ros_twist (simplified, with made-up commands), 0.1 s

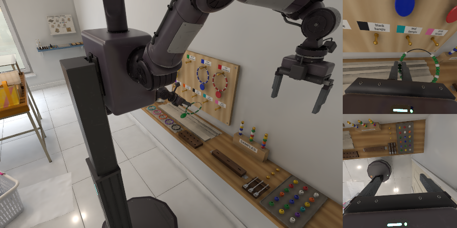R 371 -505 522, 0 0 -100, 0 -100 0, 110. L 540 180 163, 81 -21 -54, -19 -98 9, 9. Base. Camera -214 -731 793, 48 71 -51, 82 -57 -2

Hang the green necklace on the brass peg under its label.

right_twist: {linear: {x: 0.000, y: 0.000, z: 0.000}, angular: {x: 0.00, y: 0.00, z: 0.00}}
right_gripper: {position: 0.110}
left_twist: {linear: {x: 0.013, y: 0.188, z: 0.199}, angular: {x: -0.13, y: -0.95, z: 0.17}}
left_gripper: {position: 0.000}
cmd_vel: {linear: {x: 0.000, y: 0.000}, angular: {z: 0.00}}
